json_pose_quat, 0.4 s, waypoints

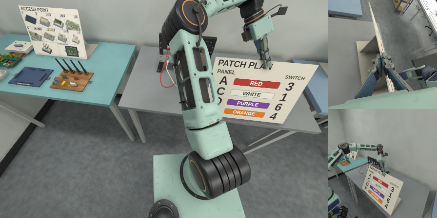R 430 -338 262, -51 -49 -70, -85 18 50, 2. Base. Camera -11 131 639, 53 -3 -85, -6 -100 0
{"arm": {"position": [0.430, -0.338, 0.262], "rotation": [0.386, 0.641, -0.663, -0.003], "gripper": 0.002}, "base": [0.000, 0.000, 0.000]}

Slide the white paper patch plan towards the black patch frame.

{"arm": {"position": [0.445, -0.287, 0.257], "rotation": [0.384, 0.644, -0.662, -0.005], "gripper": 0.000}}
